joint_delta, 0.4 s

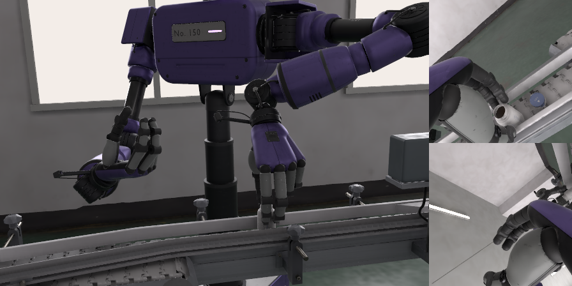R joints 26 -1 -36 69 142 -67 59, 658 158 1183, -16 30 94, 11 95 -29, 69, tips 26 34 218, 41 129 219, 11 130 219, -17 70 116, -37 68 104. L joints 94 72 -123 137 34 -87 121, 535 519 935, 0 0 -100, -72 -70 0, 55, tips 26 -41 218, 42 -123 219, 11 -121 220, -18 -74 99, -39 -72 91. Torso joints 585. Camera 1556 1073 1391, -79 -57 -22, -57 82 -3

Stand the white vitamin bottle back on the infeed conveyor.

Rt499500500i501500500m500500500r500500500l501500500 L502501502501502499498511t500506500i500494500m500493499r500503510l501501509
